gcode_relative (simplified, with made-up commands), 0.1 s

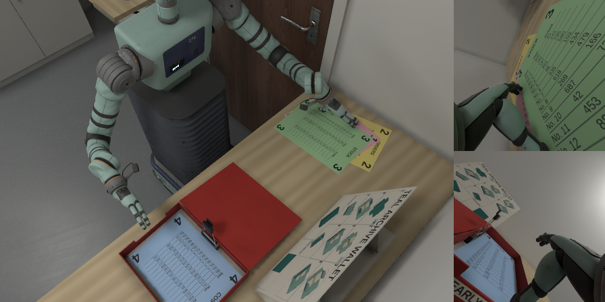R 446 -477 108, 63 -12 -77, 76 -11 64, 81, tips 12 -31 89, 18 110 90, 3 110 91. L 600 300 -2, -3 34 -94, -99 -12 -1, 81, tips 13 31 89, 18 -110 89, 3 -111 91. Base. Camera 953 -542 1048, -44 36 -83, 70 71 -7

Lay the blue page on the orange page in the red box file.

T1 G91 G1 X2.3 Y5.4 Z0.1 A0.0 B0.6 C0.5 S80.6
T2 G91 G1 X0.1 Y-0.3 Z3.3
